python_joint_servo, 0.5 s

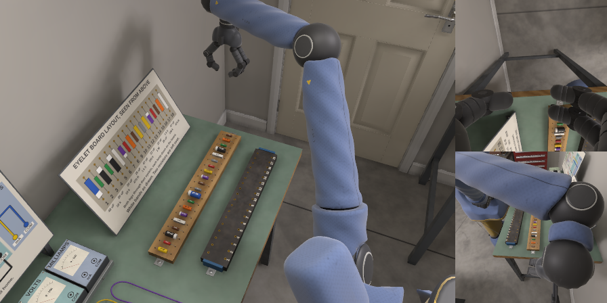R joints -26 145 -12 65 -72 75 -93, 671 -787 1005, -1 21 -98, -100 8 3, 48, tips 0 -36 158, 15 35 160, -15 35 160. Torso joints 354. Base. Camera 133 326 1945, 29 -60 -75, -91 -42 0
arm.servo_j([-0.452, 2.529, -0.214, 1.130, -1.259, 1.307, -1.629])
arm.gripper.move(0.048)
arm.move_thumb(0.000, -0.036, 0.158)
arm.move_index(0.015, 0.035, 0.160)
arm.move_middle(-0.015, 0.035, 0.160)
torso.move(0.354)
base.move(0.000, 0.000, 0.000)

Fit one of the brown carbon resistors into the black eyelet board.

arm.servo_j([-0.458, 2.527, -0.214, 1.125, -1.256, 1.309, -1.629])
base.move(-0.067, 0.121, 0.003)
